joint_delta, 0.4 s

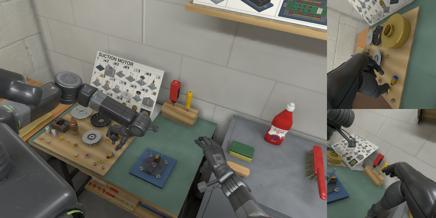R joints 95 53 -128 86 -135 -30 -135, 558 -184 152, 33 56 -76, 49 59 64, 96, tips 15 -12 123, 21 106 124, 4 106 125, -13 107 122, -28 104 102. L joints 85 17 -106 87 77 -115 129, 414 154 81, -42 16 -89, -39 -92 2, 14, tips 15 -27 124, 16 -67 126, 7 -44 74, -10 -41 66, -22 -39 59. Torso joints 321. Base. Camera -17 -388 868, 63 44 -64, 62 -79 7

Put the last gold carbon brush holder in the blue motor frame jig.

R500500500499500499500500t500500500r500500500 L512501445452631519599501t500500500i500500500m500500500r500500499l500500499 B500500500
